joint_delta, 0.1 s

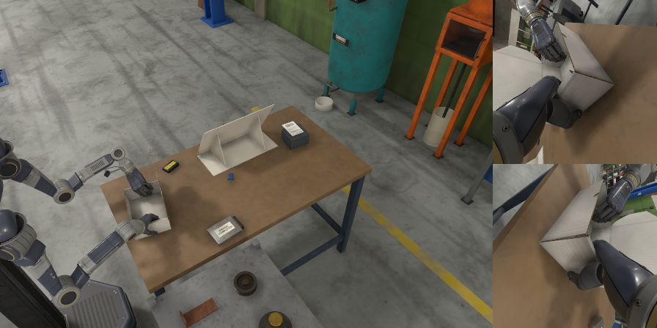R joints 38 14 -52 92 35 -61 -77, 513 -92 819, 49 -12 -87, 21 98 -1, 4, tips 16 38 123, 21 57 123, 5 58 124, -12 58 122, -26 59 109. L joints 14 30 -6 68 49 -88 -111, 550 147 824, 39 -12 -91, 15 99 -7, 3, tips 15 -34 123, 21 -51 125, 3 -53 125, -12 -54 122, -28 -55 110. Torso joints 604. Base. Camera 419 -1184 2186, 34 64 -69, 86 -50 -4

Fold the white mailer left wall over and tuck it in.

R501499501497502502499496t503522490i500495498m500491495r500496498l500499500 L510495511483527507455497t505466483i498519490m501512493r501506498l501503499 B500500500
